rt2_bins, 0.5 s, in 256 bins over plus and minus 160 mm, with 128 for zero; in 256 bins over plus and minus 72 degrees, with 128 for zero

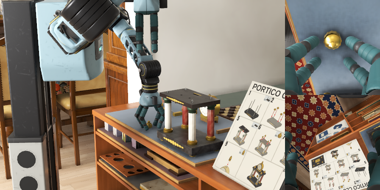R 269 -231 424, 0 0 -100, 0 100 0, 112, tips 19 -66 131, 19 66 131, -19 66 131, -19 -66 131. L 273 301 30, 0 0 -100, 91 41 0, 37, tips 19 26 131, 19 -27 131, -19 -26 131, -19 26 131. Base. Camera 276 -1463 603, -2 97 -25, 100 1 -2

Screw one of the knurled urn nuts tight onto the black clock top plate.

0 128 128 128 128 128 128 0 128 128 128 128 128 128 128 128 128 128 128 128 128 127 127 128 128 128 171 128 128 128 128 128 128 128 128 128 128 128 128 128 128 128
